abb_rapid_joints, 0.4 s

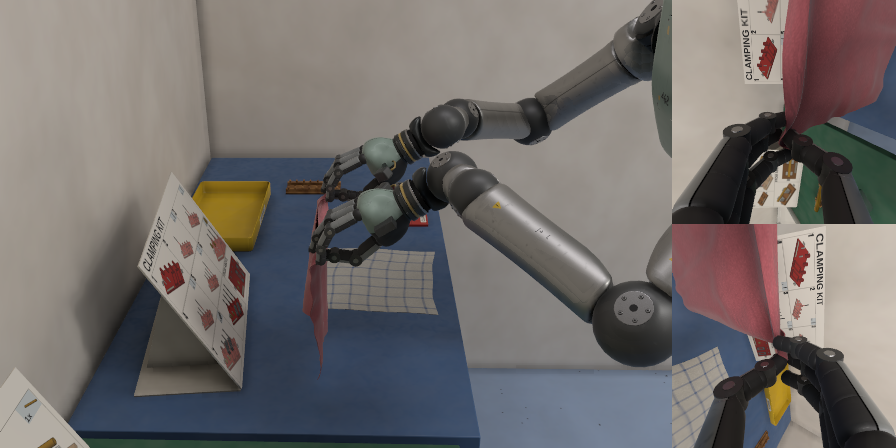R joints 39 32 -49 110 -16 -74 71, 685 -117 1148, 84 -1 -54, 54 0 84, 0, tips 0 -6 143, 23 -2 144, 0 9 149, -23 2 144. L joints 42 33 -52 110 -23 -73 80, 685 115 1146, 84 0 -54, -54 1 -84, 0, tips 0 7 145, 23 0 145, 0 -9 149, -23 5 143. Torso joints 905. Base. Camera 589 1168 1699, 6 -90 -43, -100 -6 -2
T_ROB_R: MoveAbsJ [38.7,31.6,-48.8,110.2,-15.9,-73.7,71.1], vmax, fine, tool0;
T_ROB_R: g_MoveTo 0.0;
T_ROB_R: Set_thumb [0.0,-6.1,142.9];
T_ROB_R: Set_index [23.0,-2.3,144.0];
T_ROB_R: Set_middle [0.0,9.4,148.7];
T_ROB_R: Set_ring [-23.0,2.4,143.9];
T_ROB_L: MoveAbsJ [42.3,33.1,-51.8,109.6,-23.1,-72.9,80.0], vmax, fine, tool0;
T_ROB_L: g_MoveTo 0.0;
T_ROB_L: Set_thumb [0.0,7.0,145.0];
T_ROB_L: Set_index [23.0,0.2,145.0];
T_ROB_L: Set_middle [0.0,-9.0,149.4];
T_ROB_L: Set_ring [-23.0,5.3,143.2];
Set_torso [904.7];
Set_base [0.0,0.0,0.0];

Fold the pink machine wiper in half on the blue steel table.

T_ROB_R: MoveAbsJ [38.7,31.7,-48.5,110.3,-16.2,-73.6,70.9], vmax, fine, tool0;
T_ROB_R: Set_thumb [0.0,1.5,139.5];
T_ROB_R: Set_index [23.0,-2.6,144.1];
T_ROB_R: Set_middle [0.0,-3.4,143.5];
T_ROB_R: Set_ring [-23.0,3.1,144.0];
T_ROB_L: MoveAbsJ [35.9,29.8,-46.8,110.2,-9.4,-73.8,62.0], vmax, fine, tool0;
T_ROB_L: Set_thumb [0.0,-5.7,139.0];
T_ROB_L: Set_index [23.0,3.3,143.4];
T_ROB_L: Set_middle [0.0,5.3,143.3];
T_ROB_L: Set_ring [-23.0,4.9,143.6];
Set_base [0.1,-0.1,0.0];
